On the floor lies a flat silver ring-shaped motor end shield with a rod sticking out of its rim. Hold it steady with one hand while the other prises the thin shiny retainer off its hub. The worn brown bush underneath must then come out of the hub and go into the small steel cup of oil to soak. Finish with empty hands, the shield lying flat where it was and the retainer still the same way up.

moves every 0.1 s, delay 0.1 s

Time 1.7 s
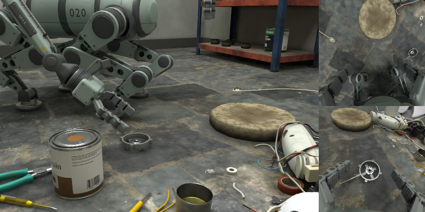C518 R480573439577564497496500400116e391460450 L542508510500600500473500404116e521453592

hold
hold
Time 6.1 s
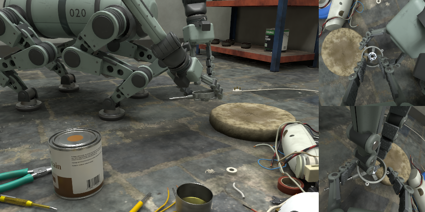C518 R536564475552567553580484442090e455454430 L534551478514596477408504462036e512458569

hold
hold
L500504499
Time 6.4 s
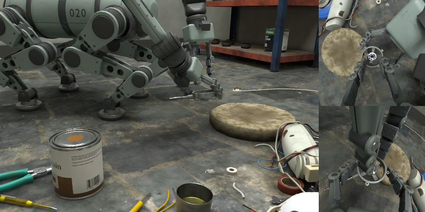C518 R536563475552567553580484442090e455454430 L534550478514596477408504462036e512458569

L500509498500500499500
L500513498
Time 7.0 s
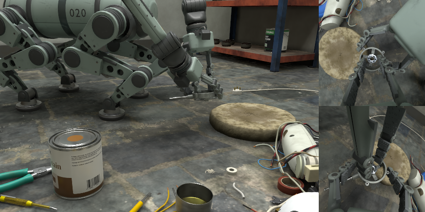C518 R536563475552567553580484442090e455454430 L535557476514596477408505462036e508459564

L500507499
L500504500
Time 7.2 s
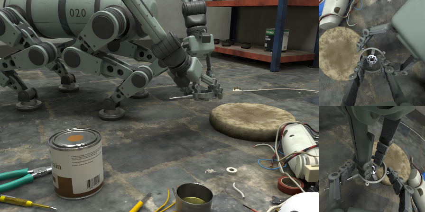C518 R536563475552567553580484442090e455454430 L535559476514596477408505462036e507459562

hold
hold
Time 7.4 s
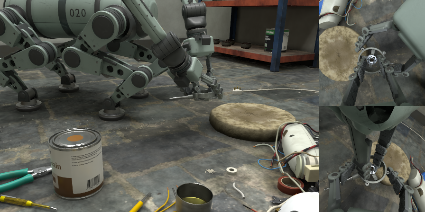C518 R536563475552567553580484442090e455454430 L535560476514596477408505462036e507459562

L500500500500500500464
R500500500
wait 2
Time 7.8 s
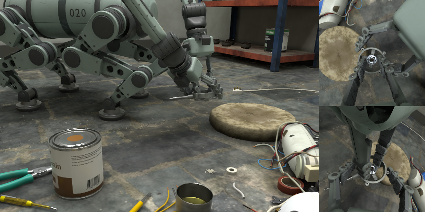C518 R536563475552567553580484442090e455454430 L535560476514596477408505462036e507459562

hold
hold
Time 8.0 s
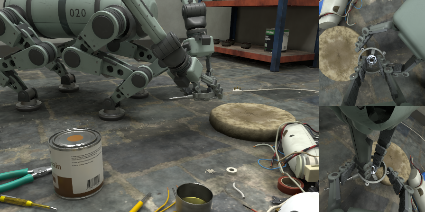C518 R536563475552567553580484442090e455454430 L535560476514596477408505462030e507459562

hold
hold
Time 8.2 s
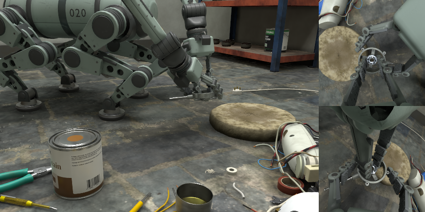C518 R536563475552567553580484442090e454454430 L535560476514596477408505462030e507459562

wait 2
L500497500
L499493500
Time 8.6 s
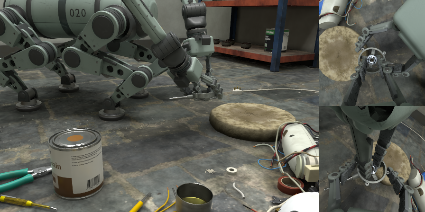C518 R536563475552567553580484442090e455454430 L535560476514596477408505462029e507459562

L499489500
L498484500
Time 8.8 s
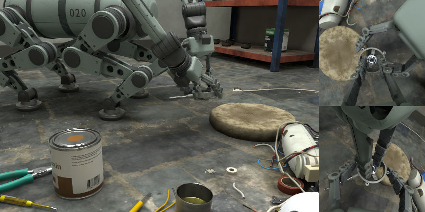C518 R536563476552567553580484442090e454454430 L535559477515596478408505462029e507459562

L497480500
L499487504
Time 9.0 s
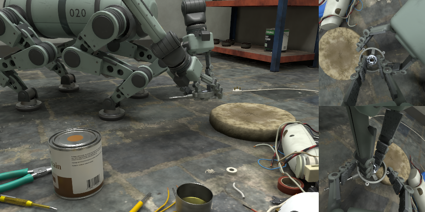C518 R536563475552567553580484442090e454454430 L535556476515596477408505462029e508459565

L500493502
hold
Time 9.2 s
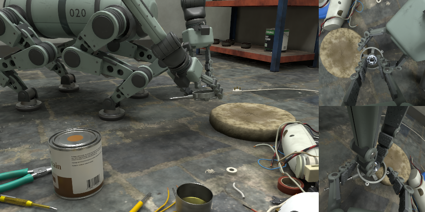C518 R536563475552567553580484442090e455454430 L534553477514596477408505462029e510459567

hold
L500500500
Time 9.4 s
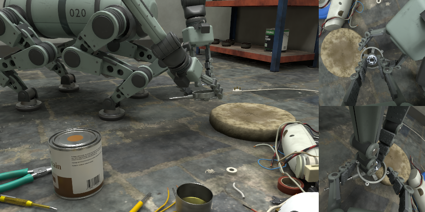C518 R536563475552567553580484442090e455454430 L534552477514596477408505462029e510459568

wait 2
R499499494499501500500 L499497504
R497499487497503499500 L499495511501501501500
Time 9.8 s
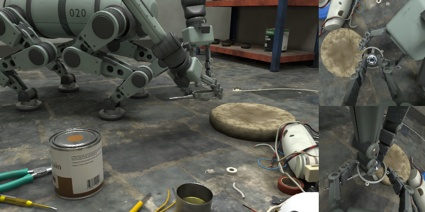C518 R536563475552567553580484442090e455454430 L534552477514596477408505462029e510459567

R495499476496506498500 L499503524504501503500e507498516
R493498467495508497500 L500513534506500504500e506500517
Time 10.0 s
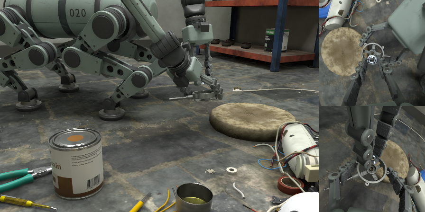C518 R535563472554568550579482441090e453453429 L534551479514596478407505463029e511459570

R491497456493510496500 L501522541506500504500e502504518
R490497451492511497500 L501530544506500505500e498505516
